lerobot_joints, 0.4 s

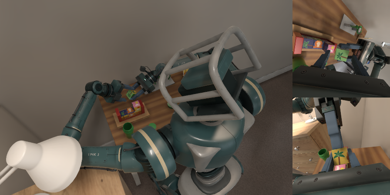R joints 79 31 -92 100 -53 25 -53, 439 97 172, -1 93 -38, 100 1 0, 39. L joints 77 57 -73 108 116 -64 44, 439 119 194, 0 -71 -71, 1 -71 71, 68. Torso joints 344. Base. Camera -167 327 969, 54 -28 -79, -53 -85 -6
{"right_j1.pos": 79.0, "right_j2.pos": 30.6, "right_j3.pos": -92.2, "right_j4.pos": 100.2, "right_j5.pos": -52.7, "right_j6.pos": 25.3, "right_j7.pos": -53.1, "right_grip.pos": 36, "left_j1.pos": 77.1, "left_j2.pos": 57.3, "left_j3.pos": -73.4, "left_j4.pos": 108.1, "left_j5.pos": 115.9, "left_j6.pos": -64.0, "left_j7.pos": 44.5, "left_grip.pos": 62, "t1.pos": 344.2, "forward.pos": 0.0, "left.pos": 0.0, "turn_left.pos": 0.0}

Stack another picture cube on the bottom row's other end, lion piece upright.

{"right_j1.pos": 78.8, "right_j2.pos": 30.6, "right_j3.pos": -92.2, "right_j4.pos": 100.2, "right_j5.pos": -52.8, "right_j6.pos": 25.2, "right_j7.pos": -53.3, "right_grip.pos": 30, "left_j1.pos": 76.2, "left_j2.pos": 54.5, "left_j3.pos": -76.2, "left_j4.pos": 108.5, "left_j5.pos": 112.8, "left_j6.pos": -60.1, "left_j7.pos": 46.2, "left_grip.pos": 31, "t1.pos": 345.4, "forward.pos": 0.0, "left.pos": 0.1, "turn_left.pos": 0.0}
